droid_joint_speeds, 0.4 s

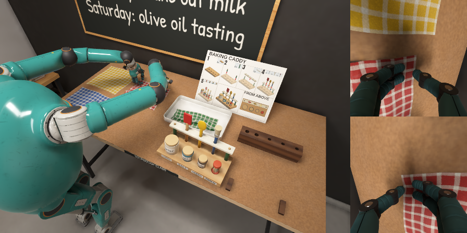R joints 96 44 -75 65 70 -64 -137, 711 -170 21, 40 1 -92, -91 -5 -40, 13, tips 0 -16 146, 12 14 146, -12 14 146. L joints 104 23 -81 50 -110 65 57, 704 15 21, 41 0 -91, 91 4 41, 14, tips 0 16 146, 12 -15 146, -12 -15 147. Torso joints 420. Base. Camera -160 -757 828, 60 36 -71, 51 -86 0

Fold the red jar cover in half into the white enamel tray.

[0.00, -0.02, 0.00, -0.05, -0.01, 0.03, -0.03, 0.88, 0.000, 0.000, 0.000, 0.000, -0.002, 0.002, 0.000, 0.002, 0.003, 0.00, -0.04, 0.00, -0.09, 0.00, -0.04, -0.05, 0.89, 0.000, 0.000, 0.000, 0.000, 0.000, 0.000, 0.000, 0.000, 0.000, 0.000, 0.000, 0.000, 0.000]
